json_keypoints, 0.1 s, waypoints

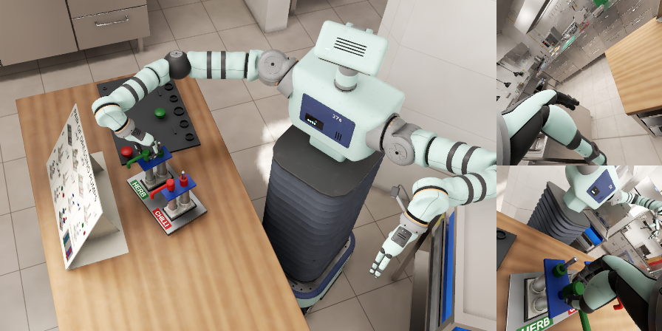R 474 -399 185, 1 1 -100, -42 91 1, 18, tips 12 22 104, 17 53 105, 3 53 105. L 418 374 366, 0 0 -100, -100 0 0, 81, tips 13 10 103, 18 -89 104, 3 -90 105. Base. Camera 1137 425 1544, -49 -33 -81, -62 78 6
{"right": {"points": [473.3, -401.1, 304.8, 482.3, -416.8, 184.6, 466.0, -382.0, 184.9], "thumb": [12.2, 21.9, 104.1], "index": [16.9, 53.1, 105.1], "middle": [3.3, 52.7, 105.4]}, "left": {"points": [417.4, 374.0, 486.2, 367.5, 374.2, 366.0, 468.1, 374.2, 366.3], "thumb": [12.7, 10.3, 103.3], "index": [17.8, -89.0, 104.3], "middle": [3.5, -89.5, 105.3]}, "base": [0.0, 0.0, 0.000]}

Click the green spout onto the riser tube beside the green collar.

{"right": {"points": [473.7, -401.4, 304.8, 479.8, -410.9, 184.7, 469.5, -388.8, 184.9], "thumb": [13.2, 32.4, 101.7], "index": [17.3, 46.6, 103.2], "middle": [3.3, 48.7, 103.9]}, "left": {"points": [417.7, 374.5, 485.9, 367.4, 374.5, 365.9, 468.0, 374.5, 366.0]}, "base": [0.1, 0.4, 0.000]}
